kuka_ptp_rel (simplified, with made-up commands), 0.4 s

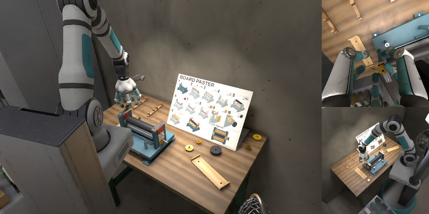R joints -13 26 118 0 36 -162, 511 106 189, 0 0 -100, -100 9 0, 52, tips 0 -37 147, 35 -11 146, 22 18 144, -22 30 147, -35 -11 146. Torso joints 774. Base. Camera -377 -472 841, 76 34 -56, 35 -93 -9

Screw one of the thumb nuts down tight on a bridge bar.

PTP_REL {A1 -0.13, A2 -2.27, A3 3.99, A4 -0.11, A5 -1.63, A6 -5.84}
GRIP(58.8)
SET_middle({middle_x -1.7, middle_y 1.2, middle_z -0.4})
